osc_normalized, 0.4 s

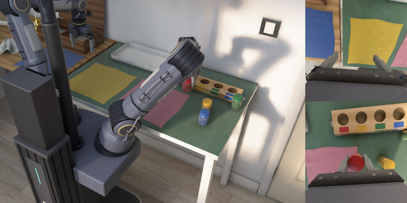R 475 -276 103, 25 0 -97, 0 -100 0, 43. L 387 272 172, 0 0 -100, 0 -100 0, 110. Base. Camera -648 -713 912, 69 38 -61, 50 -87 2

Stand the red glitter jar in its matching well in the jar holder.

[0.546, 0.130, 0.013, 0.006, -0.009, -0.001, 0.33, 0.000, 0.000, 0.000, 0.000, 0.000, 0.000, -1.00, 0.000, 0.000, 0.000]
